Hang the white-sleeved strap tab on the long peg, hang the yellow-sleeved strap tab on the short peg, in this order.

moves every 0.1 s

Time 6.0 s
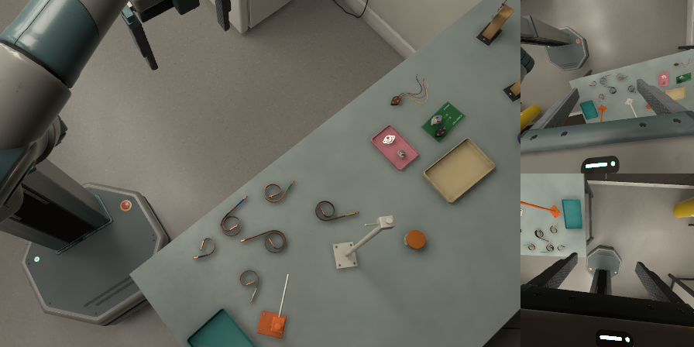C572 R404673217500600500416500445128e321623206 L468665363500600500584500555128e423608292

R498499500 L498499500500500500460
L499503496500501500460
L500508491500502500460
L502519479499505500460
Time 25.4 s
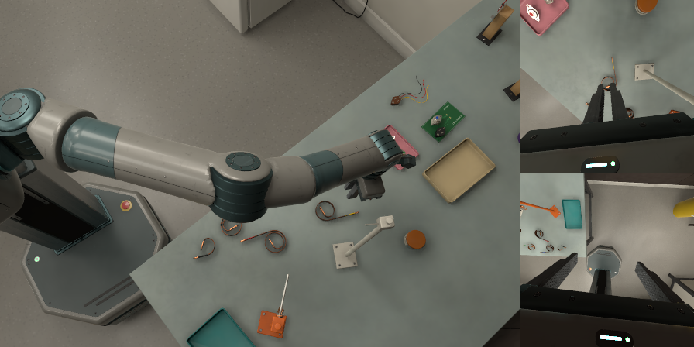C572 R404673217500600500416500445128e320623206 L558790333495600495520496402014e488683307

L517566489494493498500
L515560488495494498500e506565520
L512552488496495498500e503563516
L508540490e500553512
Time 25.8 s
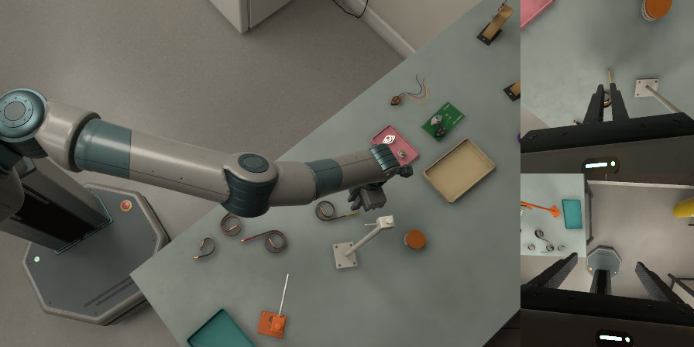C572 R404673217500600500416500445128e320622206 L564809329497599490527491404014e491703314

L504528491e498539508
L501516494e499526506
L500507496499500499500
L499502498
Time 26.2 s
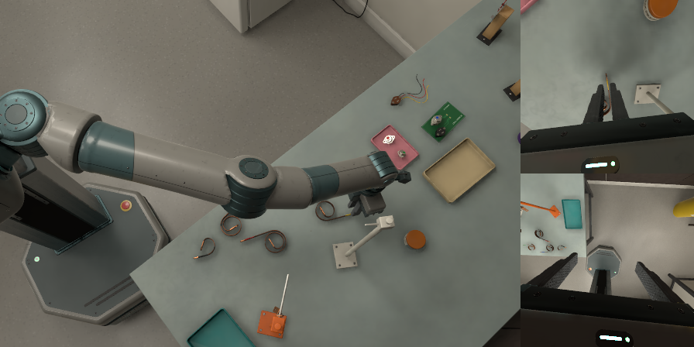C572 R404673217500600500416500445128e320622206 L565815328497599489527490404014e491712315

hold
L498499500
hold
hold
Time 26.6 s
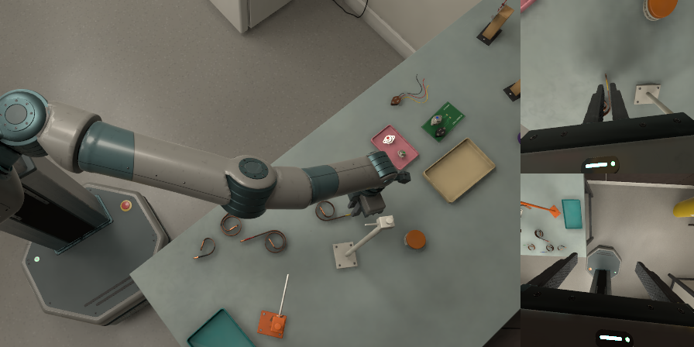C572 R404673217500600500416500445128e320622206 L565815327498599488527489404014e491712315

hold
hold
hold
hold
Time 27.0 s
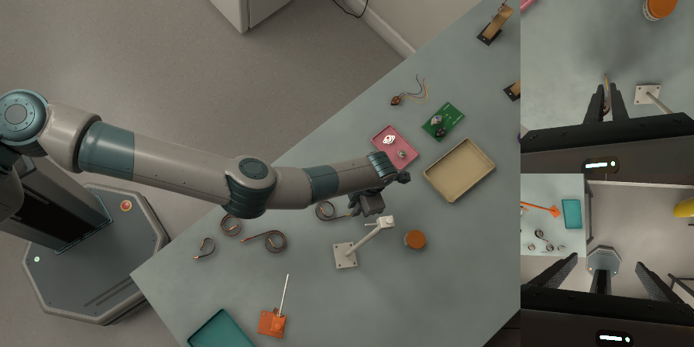C572 R404673217500600500416500445128e320622206 L565815327498599488527489404014e491712315

hold
L498501500
L498506500
L498513499
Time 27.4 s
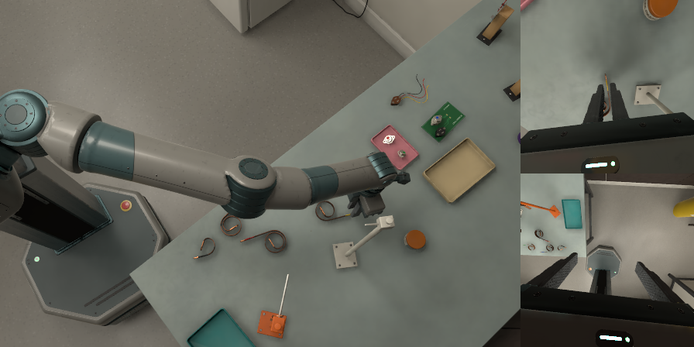C572 R404673217500600500416500445128e320622206 L565816327498599488527489404014e491713316

L497518499e498527507
L497520499
L497518498
L498514498
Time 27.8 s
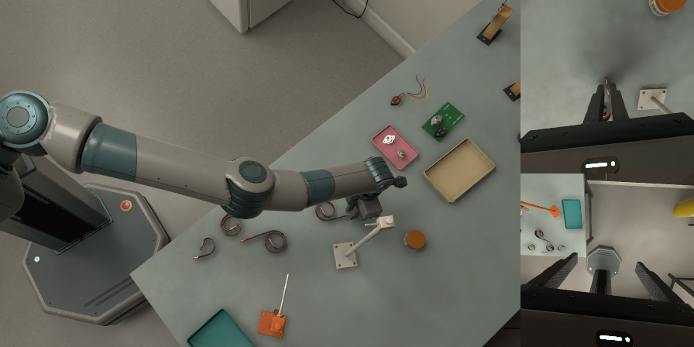C572 R404673217500600500416500445128e321623206 L564823327498599489527490404014e490720317

L497509499
L498504499
L498501500
hold
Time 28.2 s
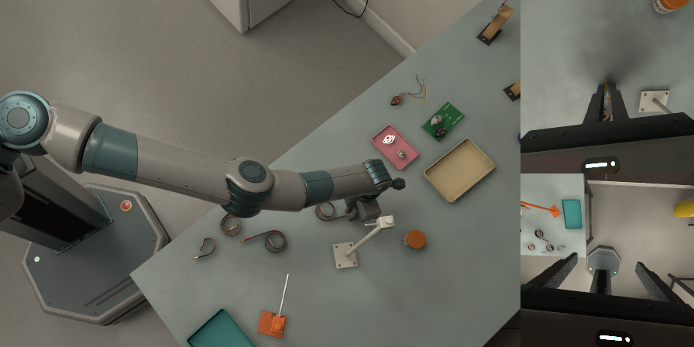C572 R404673217500600500416500445128e321623206 L564825326498599488527489404014e489722318

hold
L498498500500501500500
hold
hold
L498498500499500500486
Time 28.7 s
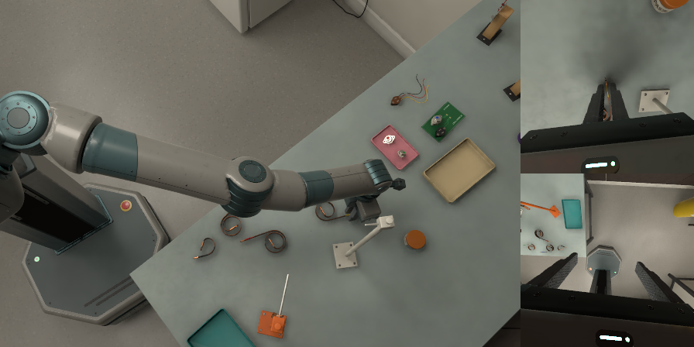C572 R404673217500600500416500445128e321623206 L564825326497599488527490404014e489722318

hold
hold
hold
L498494501
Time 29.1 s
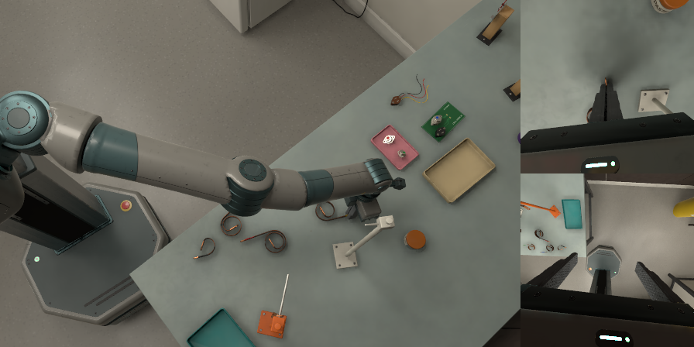C572 R404673217500600500416500445128e321623206 L564825326497599488527489404002e490722319

L498485501
L498470500500503499500
L498451500500508499500
L498436499497515497500
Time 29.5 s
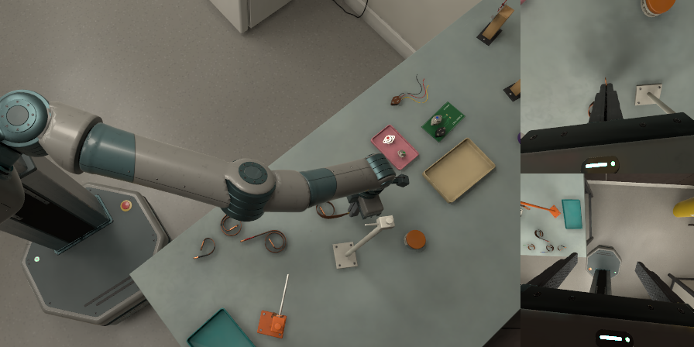C572 R404673217500600500416500445128e320623206 L565815326498599487522488403002e490716315

L498427497491522495500
L498423496484526493500
L498422495478528491500
L498422494474528488500
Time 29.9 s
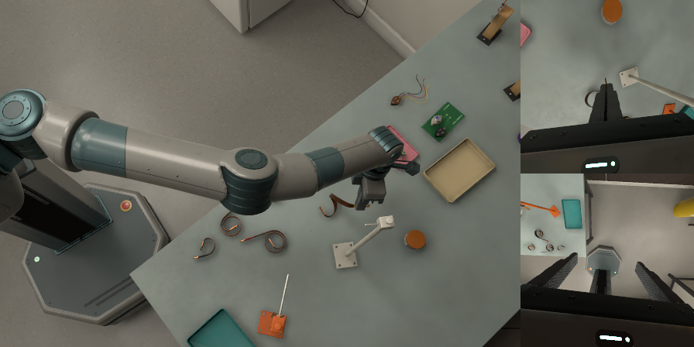C572 R404673217500600500416500445128e321623206 L565791325500596471494471404002e491696314

L498422493472528486500
L497421491472527483500
L496420490472526481500
L493420487472524480500
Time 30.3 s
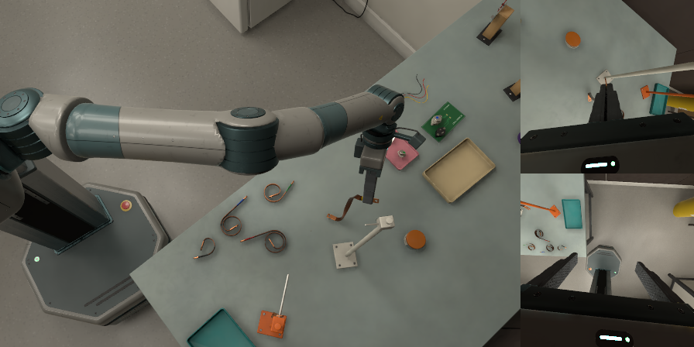C572 R404673217500600500416500445128e321623206 L564767322504582443460449424002e492677325

L489420485472523478500
L484422481472522476500
L478424476473520474500
L471429470473518473500
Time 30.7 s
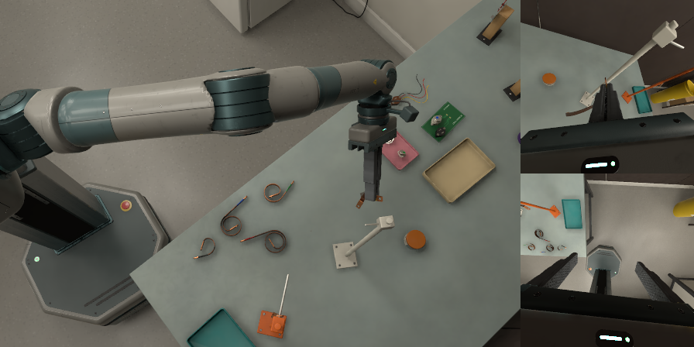C572 R404673217500600500416500445128e321623206 L560743316507560420431445453002e489662336

L464436464474516471500
L459444460474514471500
L457452459476512471500
L460460461478509474500
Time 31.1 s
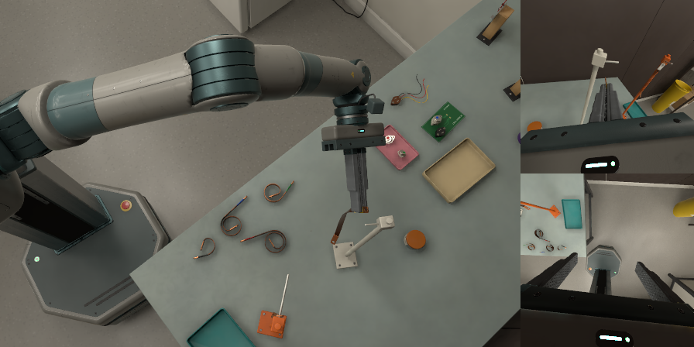C572 R404673217500600500416500445128e321623206 L548725304509532406411461478002e483648340

L467468466482506478500
L478476473487504485500
L491486482493503491500
L499493490
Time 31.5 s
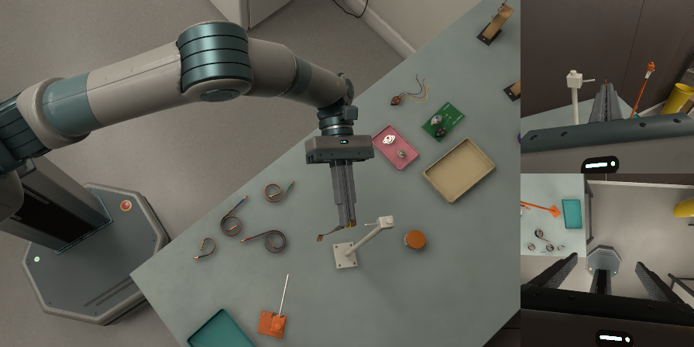C572 R404673217500600500416500445128e321623206 L541718296509518402405473486002e481643342

hold
hold
hold
hold
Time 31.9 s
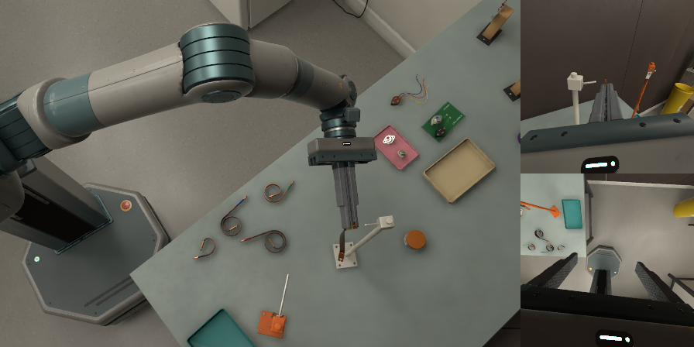C572 R404673217500600500416500445128e321623206 L542718295508517402404474487002e481644342

hold
hold
hold
hold
